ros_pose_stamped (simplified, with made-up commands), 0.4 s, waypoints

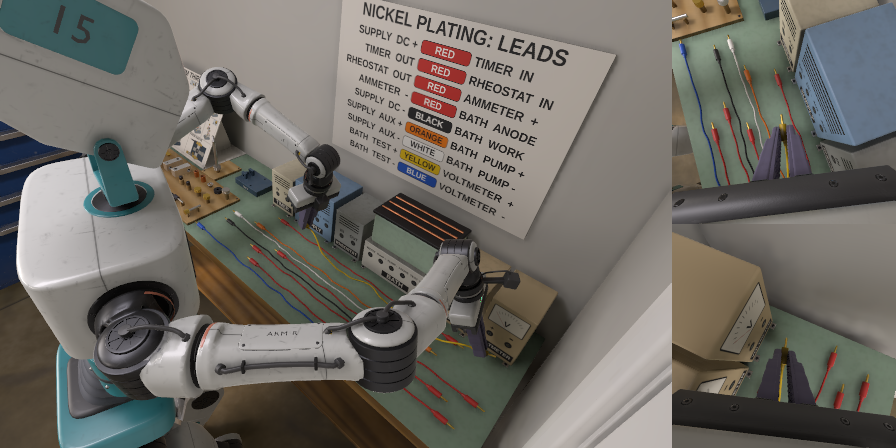R 659 -354 61, 28 -32 -91, -82 -56 -5, 11. L 482 154 97, 2 34 -94, 99 10 6, 11. Base. Camera 99 -598 778, 42 66 -63, 87 -49 7
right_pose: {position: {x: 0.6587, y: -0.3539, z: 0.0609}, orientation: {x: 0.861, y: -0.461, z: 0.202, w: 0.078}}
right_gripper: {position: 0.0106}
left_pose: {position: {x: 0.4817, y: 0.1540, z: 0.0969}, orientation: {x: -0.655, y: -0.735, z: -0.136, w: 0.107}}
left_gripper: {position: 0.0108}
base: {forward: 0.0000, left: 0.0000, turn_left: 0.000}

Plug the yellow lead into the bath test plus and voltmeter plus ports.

right_pose: {position: {x: 0.6595, y: -0.3523, z: 0.0774}, orientation: {x: 0.914, y: -0.329, z: 0.213, w: 0.100}}
right_gripper: {position: 0.0001}
left_pose: {position: {x: 0.5046, y: 0.1081, z: 0.1618}, orientation: {x: -0.751, y: -0.639, z: -0.158, w: 0.052}}
left_gripper: {position: 0.0000}
base: {forward: 0.0000, left: 0.0003, turn_left: 0.000}
